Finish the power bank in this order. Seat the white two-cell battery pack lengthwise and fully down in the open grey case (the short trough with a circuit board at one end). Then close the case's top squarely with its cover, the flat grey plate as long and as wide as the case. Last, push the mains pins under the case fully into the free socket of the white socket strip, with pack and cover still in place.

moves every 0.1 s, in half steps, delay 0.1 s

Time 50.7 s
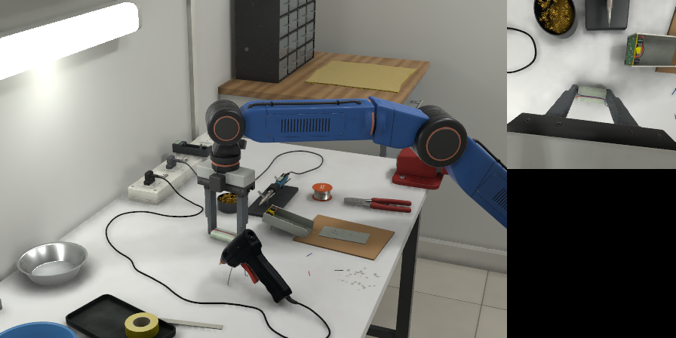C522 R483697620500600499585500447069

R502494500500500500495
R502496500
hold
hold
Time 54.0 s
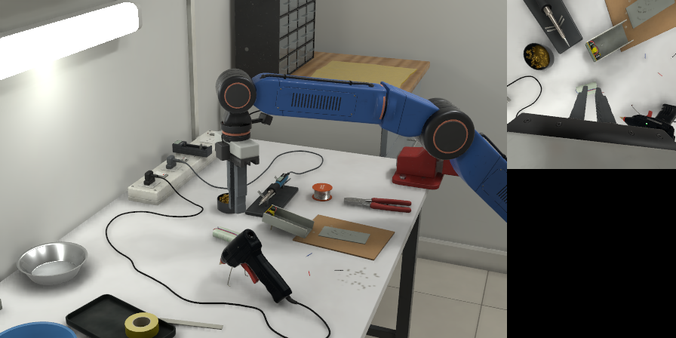C522 R489680620501600496548496412014

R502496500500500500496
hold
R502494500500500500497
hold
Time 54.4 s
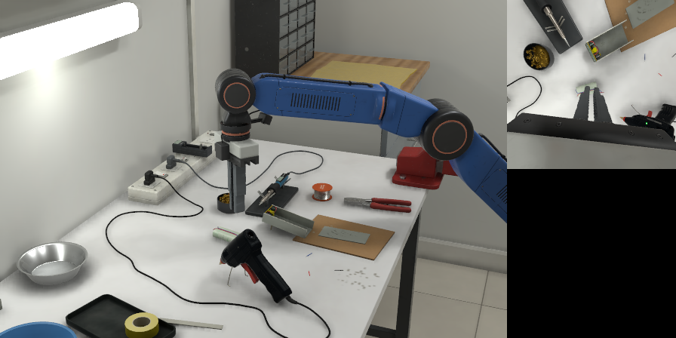C522 R489680620501600496548496412004

R502496500500500500540
R500500498502492502540
R494504499502480502540
R492508500502470502540
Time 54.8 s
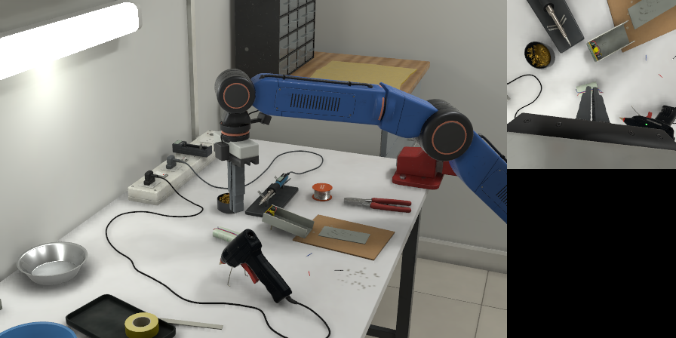C522 R488680620501600497554497416028

R488510502502468502540
R488508501502466502540
R488508502504466501519
R492506502502472502500
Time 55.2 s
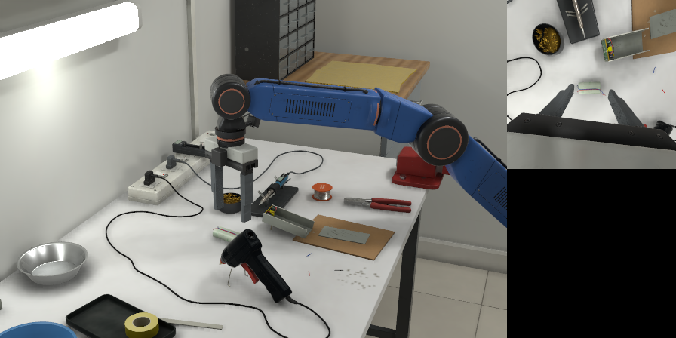C522 R485683621501600499573499432086

R494504499502478502500
R496502501502486502500
R500498498
hold
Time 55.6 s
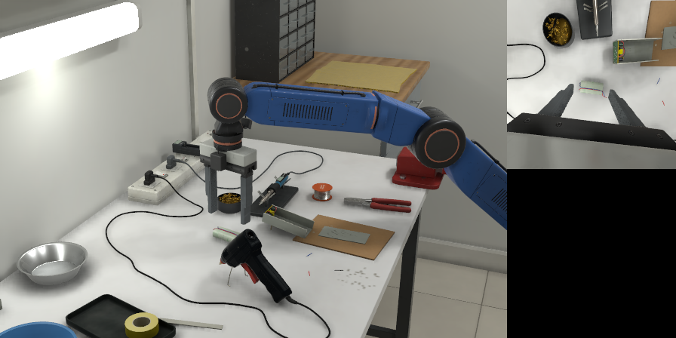C522 R484685621500600500580500440086

hold
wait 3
R502516500498500500500
R502538500498498500500
R502546502
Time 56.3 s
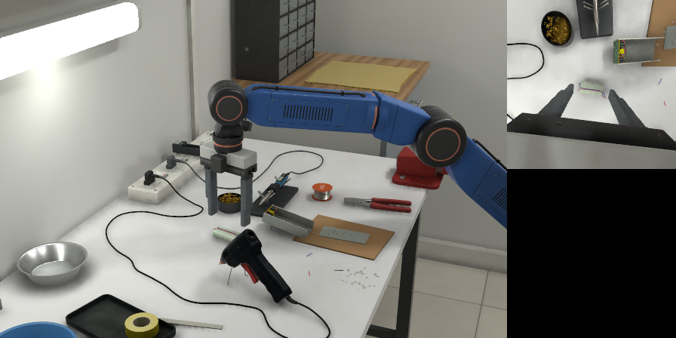C522 R484689621500600500580500440086

R504538499
R504528499
R502520498
R502510500
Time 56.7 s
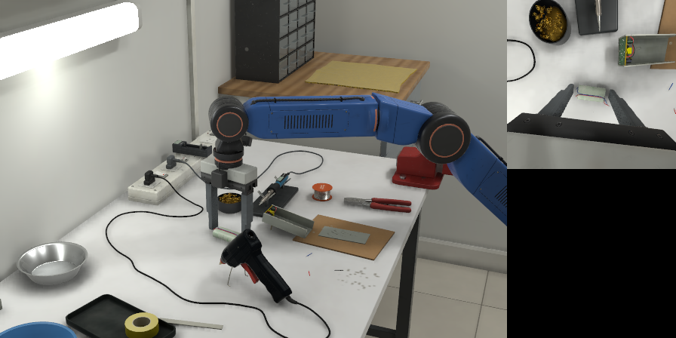C522 R484697621500600500581500441086

hold
R502496500
R502496500500500500495
hold
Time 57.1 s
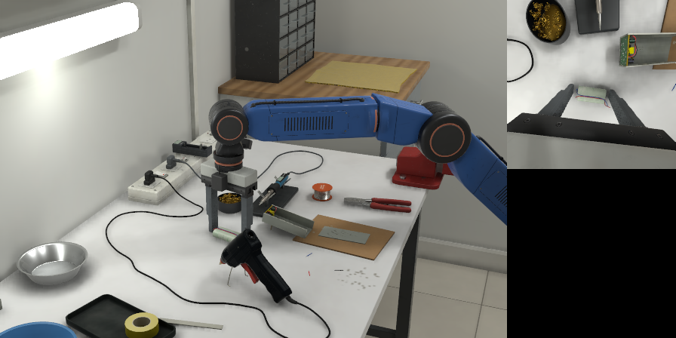C522 R484697621500600499581500441086

hold
hold
hold
R502496498500500500495
hold
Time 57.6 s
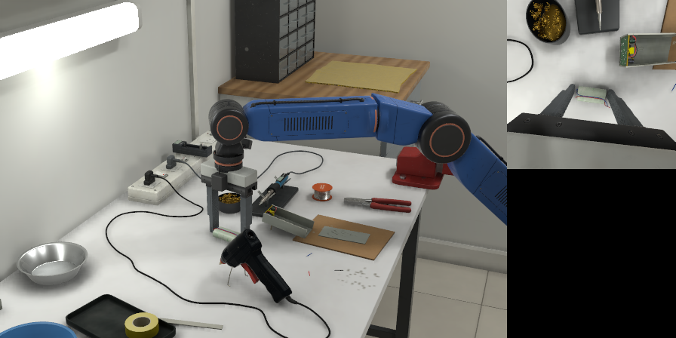C522 R484697621500600499581500441076

R502496500500500500495
hold
R502496500500500500495
hold
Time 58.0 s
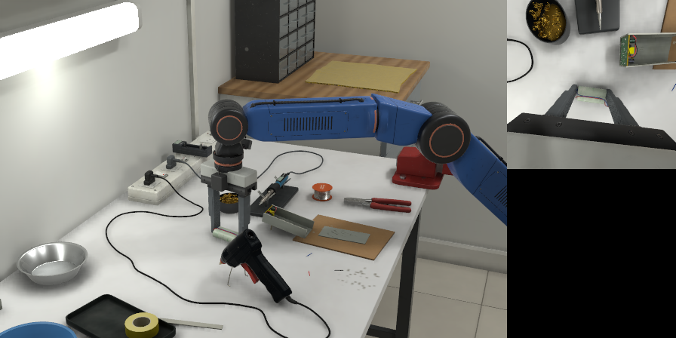C522 R484697621500600499581499441069

R502496500500500502495
hold
hold
R502496498
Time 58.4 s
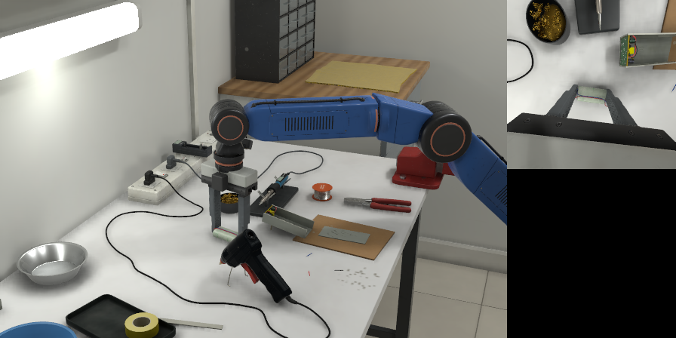C522 R484697621500600499581500441068

R502496498500500500500
hold
hold
R504472499500504500500
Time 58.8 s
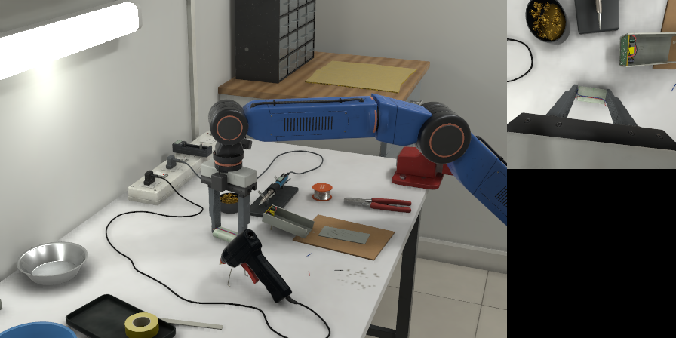C522 R484697621500600499581499441068

R506448501500510500500
R510438500500522500500
R514444499498532498500
R518450498498536498500
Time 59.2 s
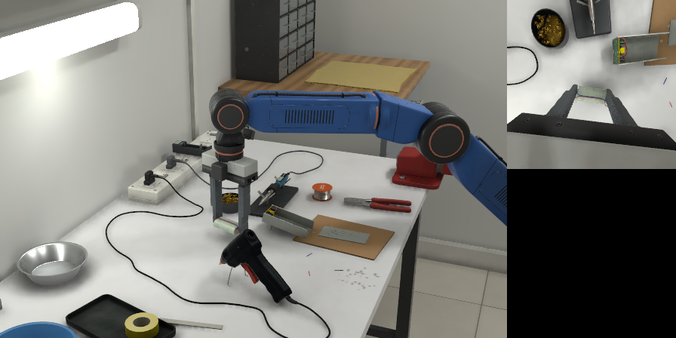C522 R486688621500600499573499432068

R518452500498538498500
R518462498498538498500
R518476498498536500500
R518486498498536500500
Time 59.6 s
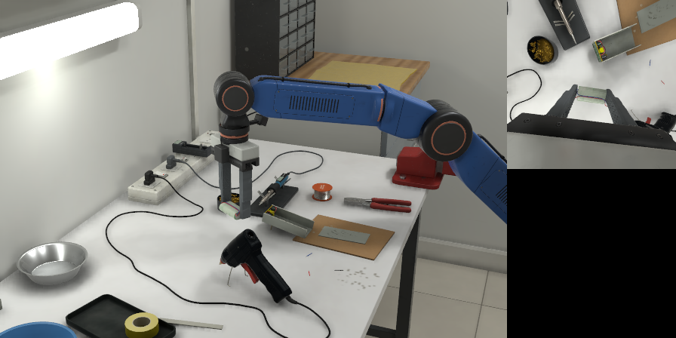C522 R489680621501600497551497414068

R520490498497538503500
R518496500497538503500
R520494500497536503500
R518496498497536503500
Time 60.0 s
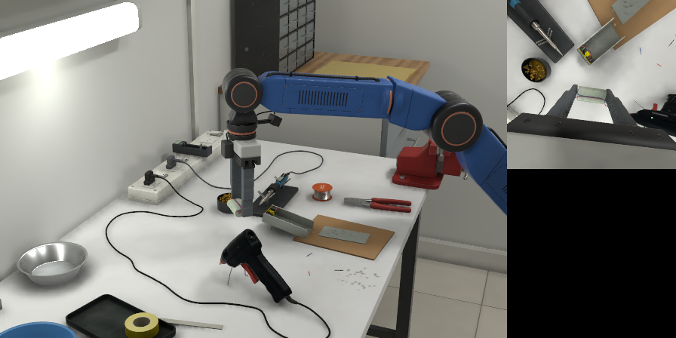C522 R493680621498600495526496403068

R520494498497538503500
R520494500498538500500
R518494500498538500500
R518496498497536503500
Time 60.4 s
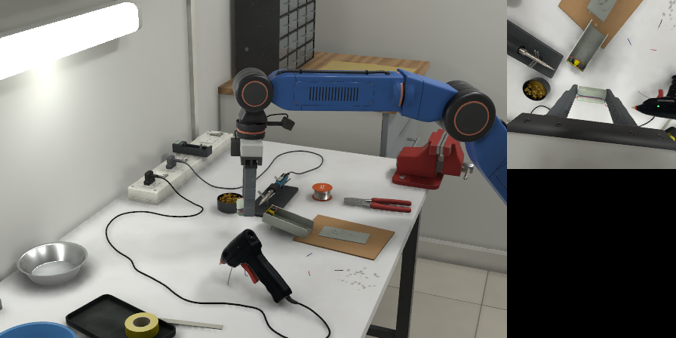C522 R496679621496600494498494400068

R518496498497536503500
R518494500497538503500
R518496500497538503500
R520492500497536503500
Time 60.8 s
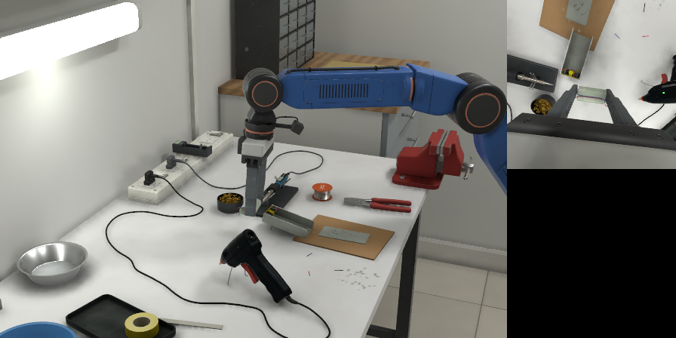C522 R500680621492599493470491405068

R518494500498536500500
R518496500498538500500
R518496500498538502500
R518494500497538503500
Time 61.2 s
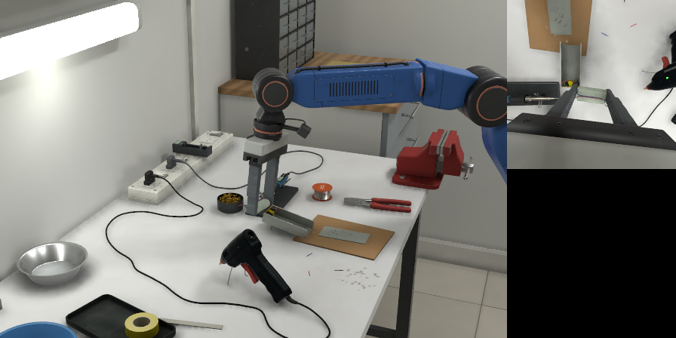C522 R503680621490599494445489417068

R518494500497536503500
R518494500497536503500
R518494500498538502500
R518494500498538502500
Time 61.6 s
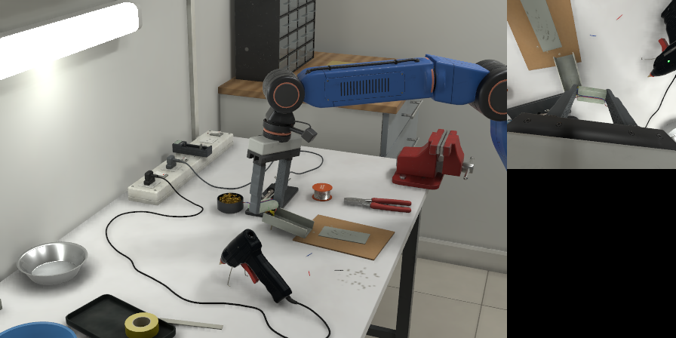C522 R507679622486599495425486435068

R518496500497536503500
R521494502496536501500
R519494502496538501500
R518496500498538502500
